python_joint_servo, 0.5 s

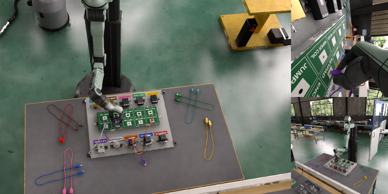R joints -5 4 107 46 -78 -111, 582 197 867, 66 20 -72, -26 96 2, 3, tips 18 40 149, 21 71 151, 9 54 76, -14 51 68. Torso joints 644. Base. Camera 1405 310 2754, -49 3 -87, -9 99 8
arm.servo_j([-0.092, 0.071, 1.869, 0.800, -1.366, -1.932])
arm.gripper.move(0.003)
arm.move_thumb(0.018, 0.040, 0.149)
arm.move_index(0.021, 0.071, 0.151)
arm.move_middle(0.009, 0.054, 0.076)
arm.move_ring(-0.014, 0.051, 0.068)
torso.move(0.644)
base.move(0.000, 0.000, 0.000)

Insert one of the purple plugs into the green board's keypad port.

arm.servo_j([-0.089, 0.067, 1.861, 0.801, -1.362, -1.941])
arm.gripper.move(0.000)
arm.move_thumb(0.022, 0.063, 0.141)
arm.move_index(0.026, 0.047, 0.141)
